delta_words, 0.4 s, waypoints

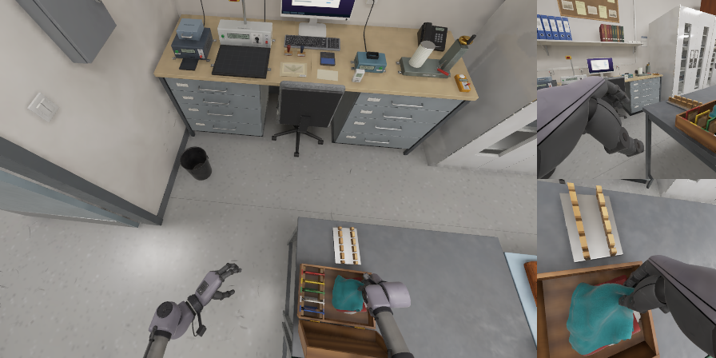R 390 987 -59, -40 86 -32, 67 52 54, 0, tips 16 44 124, 22 61 127, 5 56 126, -12 41 61, -27 39 55. L -130 874 -27, 68 72 16, -23 41 -88, 73, tips 15 -3 124, 24 -91 126, 5 -91 126, -11 -40 66, -27 -37 60. Base. Camera 1864, 0 91 41, 100 0 0

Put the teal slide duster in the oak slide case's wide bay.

R right 1 down 3 away 1 tipnear 1 open 1t500507498i500497499m500494498r500500500l500500500 L right 0 open 1t499500500i500500500m500501500r500500500l500500500 B500500500
